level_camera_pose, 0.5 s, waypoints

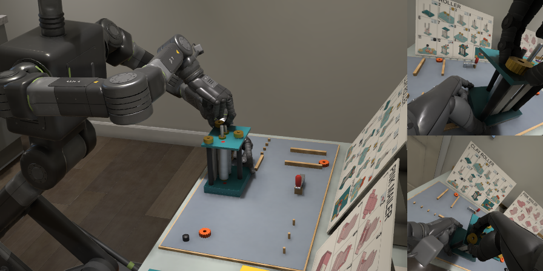R 4 652 1375, 1 100 0, 91 -1 -41, 19, tips 14 29 124, 24 64 126, 6 62 124, -10 42 56, -22 42 51. L 38 793 1371, -23 64 -73, -95 1 31, 68, tips 16 8 124, 17 -103 124, 6 -45 63, -10 -43 56, -22 -42 51. Base. Camera 821, -3 45 89, 100 6 0
R501663594501600500591499459019t500500500i500500500m500500500r500500500l500500500 L509698593477564427405501531068t500500500i500500500m500500500r500500500l500500500 B500500500

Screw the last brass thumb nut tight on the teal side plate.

R501663594500600499587500549028t500496500i500505500m500506500r499500500l500499501 L509699593476564427405500531052t502473503i498520504m500501500l501501501
